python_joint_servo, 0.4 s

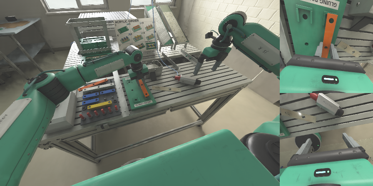R joints 80 83 -57 112 -83 112 -150, 449 -491 181, 0 -1 -100, 0 -100 1, 110. L joints 86 -2 -84 75 86 -83 75, 586 -178 55, 1 -21 -98, -1 -98 21, 25. Torso joints 494. Camera 131 -27 484, 65 -20 -74, -30 -95 0
right.servo_j([1.390, 1.441, -0.989, 1.956, -1.446, 1.951, -2.612])
right.gripper.move(0.110)
left.servo_j([1.503, -0.026, -1.458, 1.301, 1.510, -1.453, 1.313])
left.gripper.move(0.025)
torso.move(0.494)

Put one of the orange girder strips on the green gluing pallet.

left.servo_j([1.493, -0.031, -1.469, 1.304, 1.493, -1.445, 1.313])
left.gripper.move(0.000)
